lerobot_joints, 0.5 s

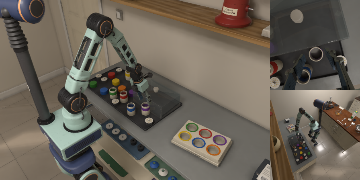R joints 2 28 3 125 -6 10 4, 494 8 920, 28 1 -96, 3 -100 0, 64. Torso joints 412. Base. Camera -310 -869 1865, 52 62 -59, 75 -66 -5
{"j1.pos": 2.0, "j2.pos": 28.3, "j3.pos": 3.1, "j4.pos": 125.4, "j5.pos": -5.8, "j6.pos": 10.2, "j7.pos": 4.5, "grip.pos": 47, "t1.pos": 411.9, "forward.pos": 0.0, "left.pos": 0.0, "turn_left.pos": 0.0}

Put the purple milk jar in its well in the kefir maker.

{"j1.pos": 0.3, "j2.pos": 36.0, "j3.pos": 1.2, "j4.pos": 125.0, "j5.pos": -6.2, "j6.pos": 2.8, "j7.pos": 4.9, "grip.pos": 47, "t1.pos": 412.0, "forward.pos": 0.0, "left.pos": -0.1, "turn_left.pos": 0.0}
